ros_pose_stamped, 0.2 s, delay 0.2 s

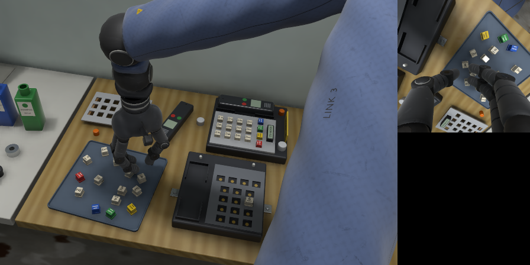R 636 65 77, 0 -2 -100, -57 82 -1, 17, tips 0 -21 177, 15 19 178, -15 19 178. Base. Camera 64 -184 806, 69 14 -71, 25 -97 6
pose: {position: {x: 0.6364, y: 0.0654, z: 0.0771}, orientation: {x: 0.300, y: -0.954, z: 0.008, w: 0.005}}
gripper: {position: 0.0171}
thumb: {thumb_x: 0.0000, thumb_y: -0.0205, thumb_z: 0.1769}
index: {index_x: 0.0152, index_y: 0.0191, index_z: 0.1780}
middle: {middle_x: -0.0152, middle_y: 0.0191, middle_z: 0.1777}
base: {forward: 0.0000, left: 0.0000, turn_left: 0.000}

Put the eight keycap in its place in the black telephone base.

pose: {position: {x: 0.6391, y: 0.0996, z: 0.0593}, orientation: {x: 0.380, y: -0.925, z: 0.001, w: 0.002}}
gripper: {position: 0.0173}
thumb: {thumb_x: 0.0000, thumb_y: -0.0199, thumb_z: 0.1769}
index: {index_x: 0.0152, index_y: 0.0192, index_z: 0.1780}
middle: {middle_x: -0.0152, middle_y: 0.0192, middle_z: 0.1776}
base: {forward: 0.0001, left: 0.0001, turn_left: 0.000}
